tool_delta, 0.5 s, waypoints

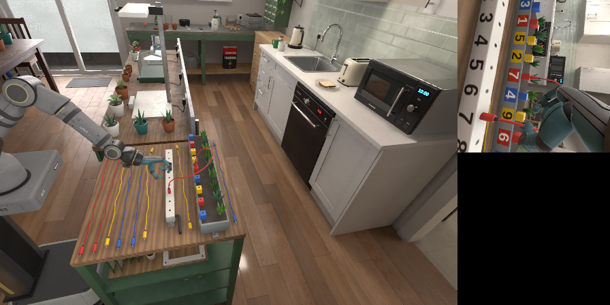R -218 668 655, 58 67 -46, 71 -14 69, 12, tips 15 22 90, 14 57 91, 5 37 62. Base. Camera 1595, 4 63 78, 100 -6 0

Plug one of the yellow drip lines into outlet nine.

R471326606551540544500t500499500i500500500m500500499 B500500500
